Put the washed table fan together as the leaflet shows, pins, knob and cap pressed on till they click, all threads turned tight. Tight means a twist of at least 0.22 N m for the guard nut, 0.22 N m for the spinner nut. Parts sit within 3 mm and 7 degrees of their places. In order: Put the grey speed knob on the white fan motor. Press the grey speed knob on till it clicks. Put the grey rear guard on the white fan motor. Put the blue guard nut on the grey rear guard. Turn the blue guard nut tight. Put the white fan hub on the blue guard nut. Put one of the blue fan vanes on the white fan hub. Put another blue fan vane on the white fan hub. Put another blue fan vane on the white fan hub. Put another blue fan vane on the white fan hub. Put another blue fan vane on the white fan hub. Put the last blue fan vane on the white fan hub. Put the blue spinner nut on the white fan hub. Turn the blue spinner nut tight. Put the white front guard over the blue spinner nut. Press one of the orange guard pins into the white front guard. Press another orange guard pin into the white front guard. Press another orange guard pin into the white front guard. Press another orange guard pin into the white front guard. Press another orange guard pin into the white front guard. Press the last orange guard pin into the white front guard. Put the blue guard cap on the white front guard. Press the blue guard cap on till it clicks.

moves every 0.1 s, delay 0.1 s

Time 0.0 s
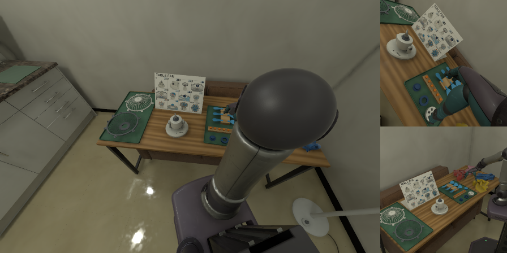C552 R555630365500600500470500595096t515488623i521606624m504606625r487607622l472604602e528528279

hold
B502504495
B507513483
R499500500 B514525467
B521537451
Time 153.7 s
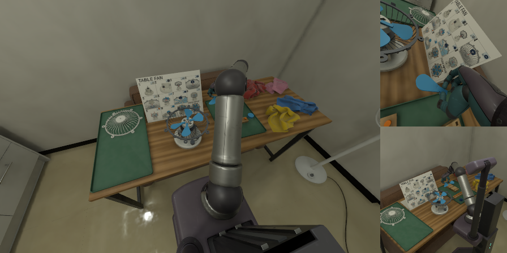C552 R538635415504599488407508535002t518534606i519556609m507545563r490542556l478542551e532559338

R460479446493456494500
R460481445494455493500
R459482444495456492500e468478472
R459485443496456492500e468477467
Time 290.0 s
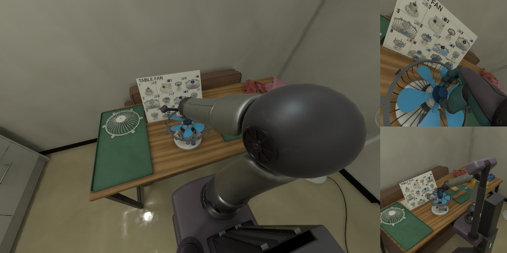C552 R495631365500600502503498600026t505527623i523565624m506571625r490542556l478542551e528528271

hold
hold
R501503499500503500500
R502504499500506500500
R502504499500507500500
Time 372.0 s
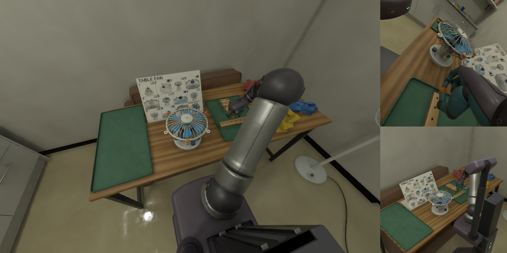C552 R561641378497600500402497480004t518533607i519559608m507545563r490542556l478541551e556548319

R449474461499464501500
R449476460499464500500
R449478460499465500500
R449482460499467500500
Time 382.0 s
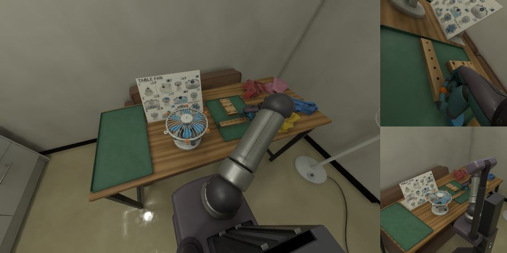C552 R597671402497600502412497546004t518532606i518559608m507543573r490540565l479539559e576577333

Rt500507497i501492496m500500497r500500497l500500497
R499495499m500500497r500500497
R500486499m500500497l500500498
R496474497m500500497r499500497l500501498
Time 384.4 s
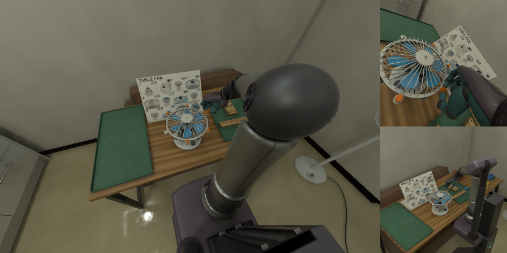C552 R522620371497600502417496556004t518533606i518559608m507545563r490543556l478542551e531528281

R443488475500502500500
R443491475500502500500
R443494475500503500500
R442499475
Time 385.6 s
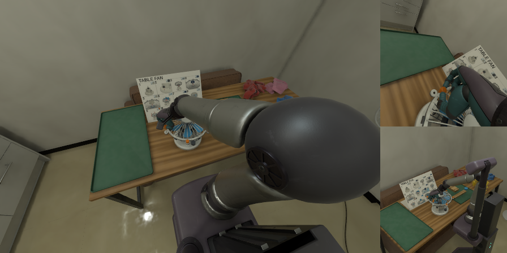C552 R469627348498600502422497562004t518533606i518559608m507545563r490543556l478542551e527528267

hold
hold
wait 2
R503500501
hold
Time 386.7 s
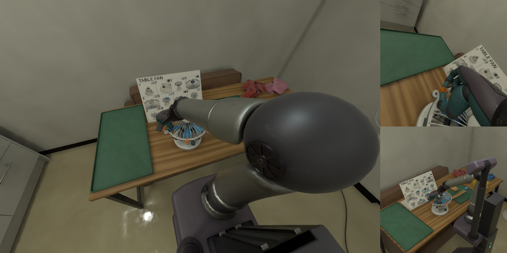C552 R468628348498600502422497562004t518533606i518559608m507545563r490543556l478542551e527528268

R502508500t503525484i506476481m500500501
R501508500t503526483i506475480l500500499
R501508500m500501499r500500499l500500499
R501508500
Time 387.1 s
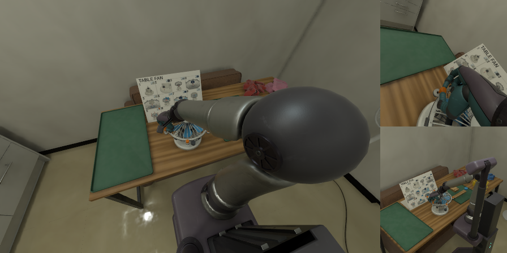C552 R469631348498600502422497562003t517533607i518559608m507545564r490543557l478542552e527528270

R501509500t504526482
R501509499
R501511500
R501513500
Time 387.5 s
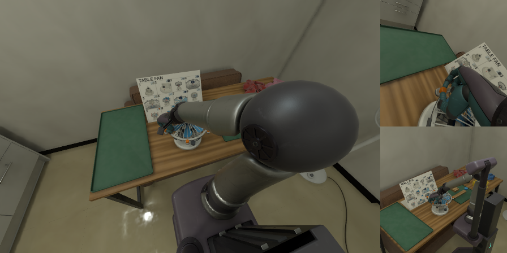C552 R468634348498600502422497562003t517534606i518559608m507545563r490543556l478542551e527528273

R502514501
R503516501
R504515502
R504517502
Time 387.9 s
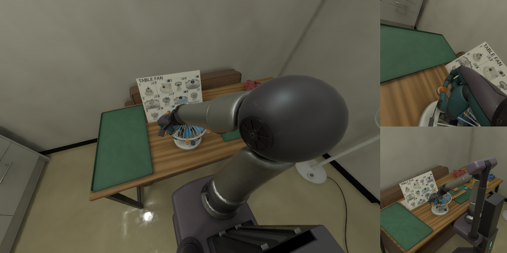C552 R468636349497600503422496562004t518534605i518560607m507545563r490543556l478542551e527528276

Rt503525484i506473483
hold
R502511501
R501507501
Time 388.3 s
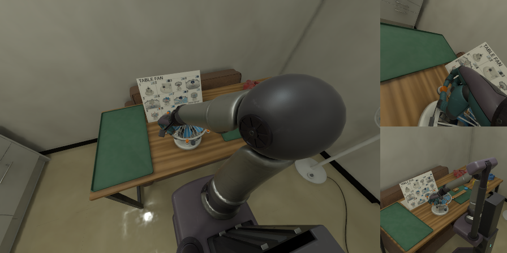C552 R469636350497600504421496562004t518534604i518561606m507545563r490543556l478542551e527528277

R500502500
R500498500
R500498500
hold
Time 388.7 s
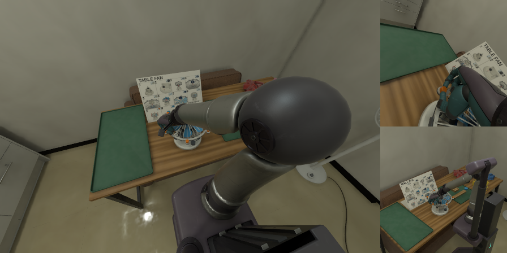C552 R469635348498600502422497562003t518534606i518559608m507545563r490543556l478542551e527528274

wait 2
R501499500t502514492i503485492
Rt500500499i500499500
R501499500t500498500i500502500
R501496500t500495501i499505500
R503485501t499490500i499511499m500499503r500499502l500499501
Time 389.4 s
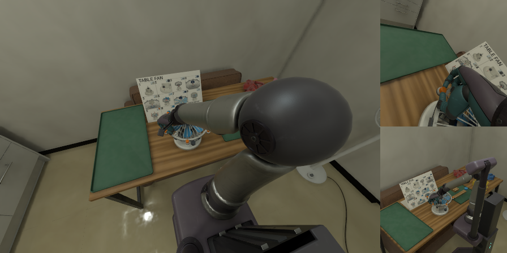C552 R469635348498600502422497562006t518532607i518560609m507545563r490543556l478542551e527528274

R506472502t497479502i497521500m500499506r500499504l501497503
R518461507t498485502i498516501l501498505
R531458513500501500500m499500506r500499506l501499503
R546465519499502500500t500499500m499499505l500500502
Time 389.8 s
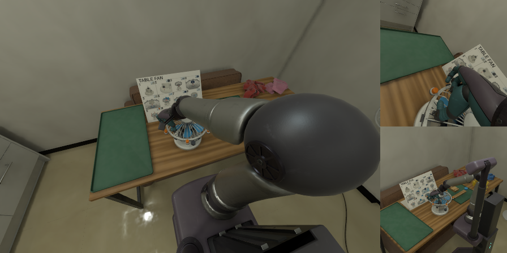C552 R472625350498600503422496562033t516514609i515579609m507544569r490542560l478539555e527528267

R554476523499503500500m500499504r500499504l500500502
R559488525499503500500m500500503r500499503
R561496527500503499500r500500502l501500502
R561502527500503499500m500500501l501500502
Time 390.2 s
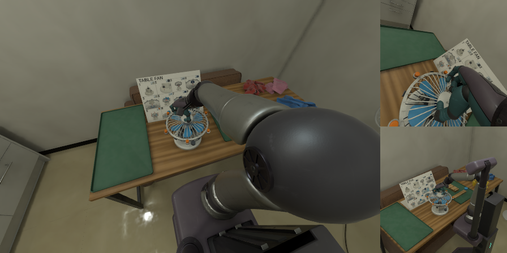C552 R490617358497600502424497565033t516514609i515580610m506544574r490540565l478539557e526528263

R561507526500504499500r500500501
R560510526l500500502
R560512526500503500500l500500501
R560514526500503500500
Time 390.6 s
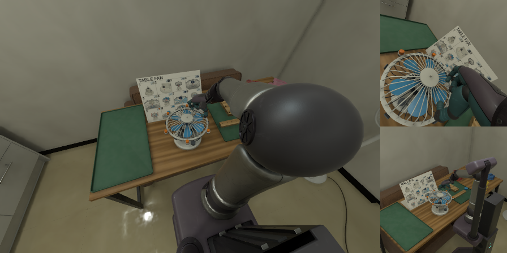C552 R511619367498600502426497568033t516514609i515580610m506544574r490540566l479539559e527528271

R560515526499504499500
R559517525499504499500
R558518525
R558519525500503500500
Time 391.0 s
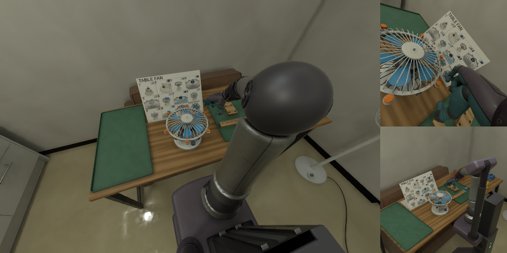C552 R532625377499600501429499571033t516514609i515580610m506544574r490540566l478539559e532529285

R558520525500503500500
R558521524500504499500
R557522524
R556522524500503499500
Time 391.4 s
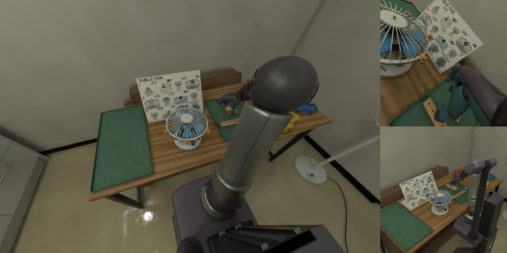C552 R553632386499600500432499573033t516514609i515580610m506544574r490540566l478539559e540533299

R556523524500503500500
R556524524501503500500
R556525524501503500500
R556526523500503499500
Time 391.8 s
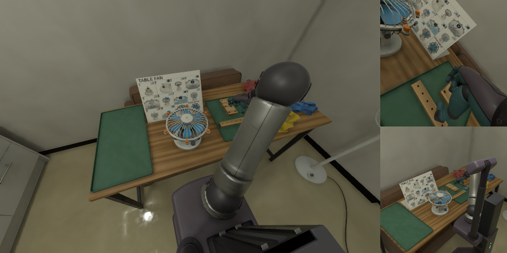C552 R572641394499600500434499576033t516514609i515580610m506544574r490540566l478539559e551542312

R555526523500503499500
R554527523500503499500
R554528523
R553529522500502499500
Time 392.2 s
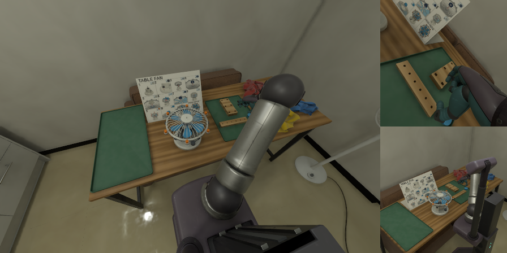C552 R592650403499600500437500578033t516514609i515580610m506544574r490540566l478539559e562554323

R551529521500502499500
R543526517
R532521513501501500500
R519512508501501500500
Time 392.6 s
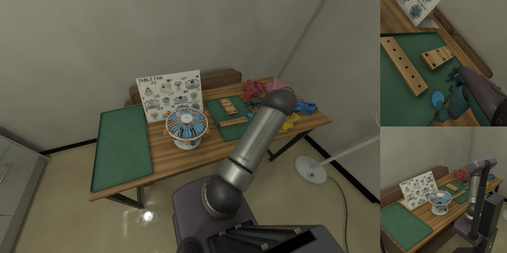C552 R610661411500600499439501579033t516514609i515580610m506544574r490540566l478539559e576575331

hold
hold
hold
hold
hold
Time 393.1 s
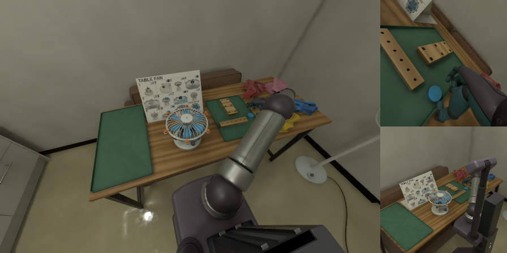C552 R612663412500600500439500579033t516514609i515580610m506544574r490540566l478539559e577578332

R498499498
hold
hold
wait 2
R499508499
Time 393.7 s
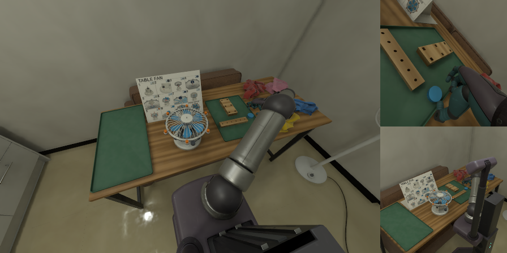C552 R612663412500600500439500579033t516514609i515580610m506544574r490540566l478539559e577578332

R499517499
R499525499
R499526499
R499523498
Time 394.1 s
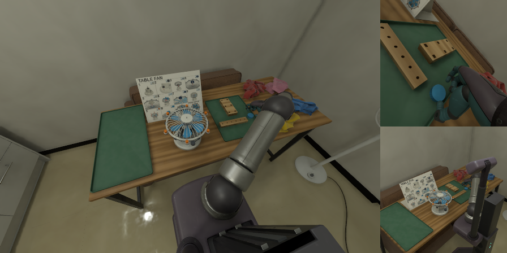C552 R612670412500600500439500579033t516514609i515580610m506544574r490540566l478539559e578581333

R499518498
hold
R500504499
hold
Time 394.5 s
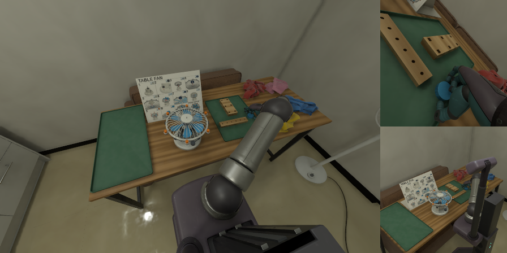C552 R612675412500600500439500579033t516514609i515580610m506544574r490540566l478539559e579584334

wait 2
Rt501505498i501495498
hold
Rt500505498
Rt500504499i501495500
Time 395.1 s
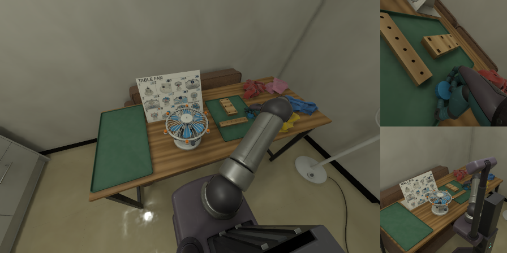C552 R612675412500600500439500579027t517518607i516576608m506544574r490540566l478539559e579584334

Rt500504500i501495500
Rt500501499i500499499
Rt500503499i500497498m500500498r500500498l500500499
Rt500506498i500495497m500500497r500500497l501500497
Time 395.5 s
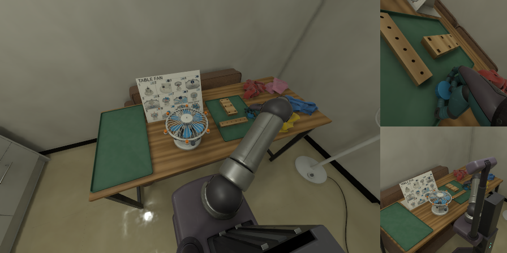C552 R612675412500600500439500579025t517519607i517574608m506543574r490540566l478539559e579584334

Rm500500497
Rt500506499i501494499m500500497r500500497l501501497
R498493499m500500497r500500497l501501497
R497483498m500500497
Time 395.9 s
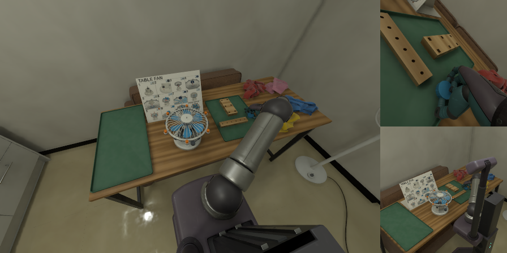C552 R612675412500600500439500579023t516520606i517573607m506544570r490540563l479539556e579584334

R491470496m500500497r500500497l500500498
R481460492m500500497l500500498
R470456487500499500500
R461456483500498500500t501505499m500500497r500501497l500501498
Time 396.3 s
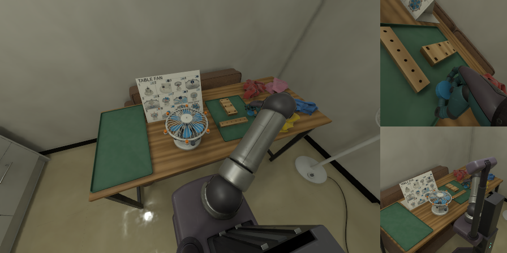C552 R608665410500600500439500579023t516521606i517573607m506544567r490540559l479540553e576577332

R455459481500497500500e469451482
R452463480500497500500e466454481
R450466478500497500500m500501498r500501499l500501499
R448469477500497500500
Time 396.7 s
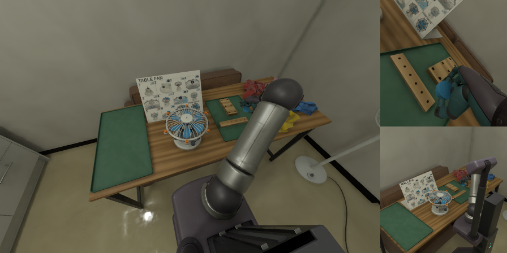C552 R592651404500600500437500577023t517521606i517573607m506544564r490541557l478541551e566559325

R447470477500497500500
R446472477499497500500r499501499
R446474477499497500500
R446476477499497501500
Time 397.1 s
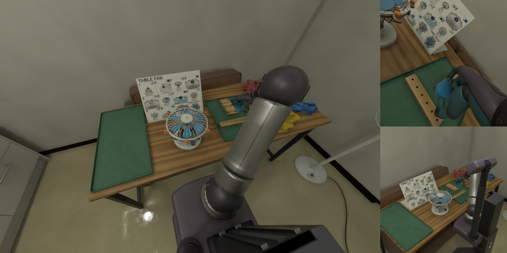C552 R574641396501600500434500575023t517521606i517573607m506545563r490542556l478542551e555545316

R446477477500497501500
R445478476500497501500
R444479476500497500500
R444480476500497500500
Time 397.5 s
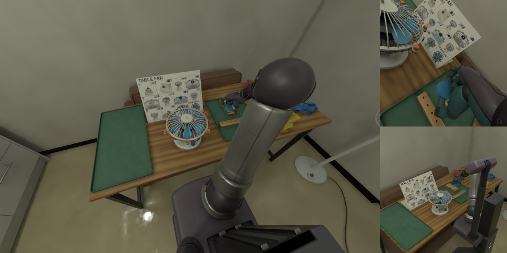C552 R555633389500600500431500573023t517521606i517573607m506545563r490542556l478542551e545537305

R444481476500497500500
R444482476500497500500
R444484476500497500500
R444485476500497500500
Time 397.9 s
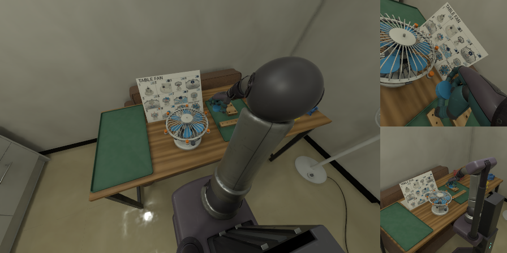C552 R535627381501600500429500570023t517521606i517573607m506545563r490542556l478542551e536531293

R443486476500497501500
R443487475499497501500
R443490475499497501500
R444493476500497500500
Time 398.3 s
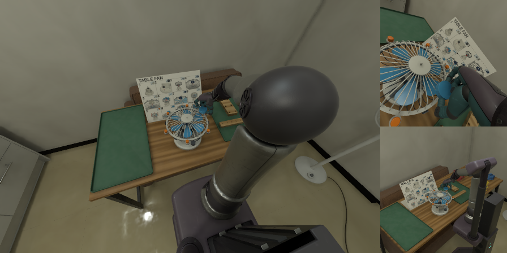C552 R515622372500600500426500568023t517521606i517573607m506545563r490542556l478542551e530528281

R450497478
R458501482
R472503487
R485503493
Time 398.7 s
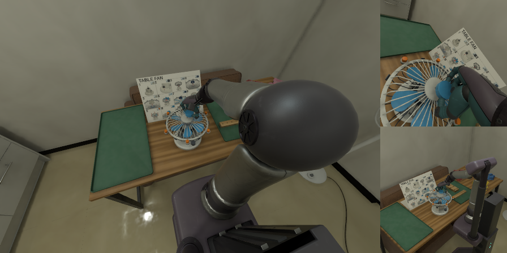C552 R498622365500600500425500566023t517521606i517573607m506545563r490542556l478542551e528528273

hold
hold
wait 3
R502500500
hold
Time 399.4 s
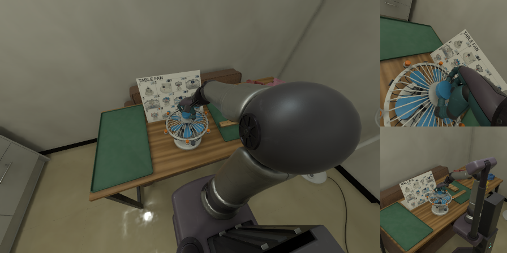C552 R495622364500600500425500566023t517521606i517573607m506545563r490542556l478542551e527528272

R502500500
hold
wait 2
R501501500
R502503499
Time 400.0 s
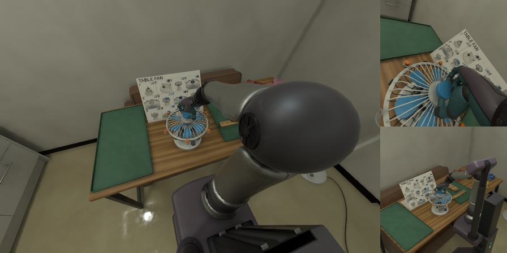C552 R496622364500600500425500566023t517521606i517573607m506545563r490542556l478542551e527528272

R503505499
R502506499
R501505499
R501505499
